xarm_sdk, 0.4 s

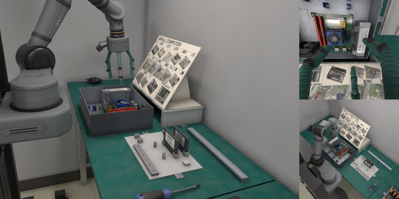R 422 313 163, 12 6 -99, -70 71 -4, 105. Base. Camera 105 -798 491, 37 86 -35, 93 -37 5
arm.set_servo_cartesian([422.0, 313.5, 163.4, -177.6, 7.2, -135.3])
arm.set_gripper_position(698)
base.move(0.0, 0.0, 0.0)

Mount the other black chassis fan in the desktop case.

arm.set_servo_cartesian([422.1, 313.1, 163.2, -177.6, 7.2, -135.3])
base.move(0.0, 43.8, 0.1)
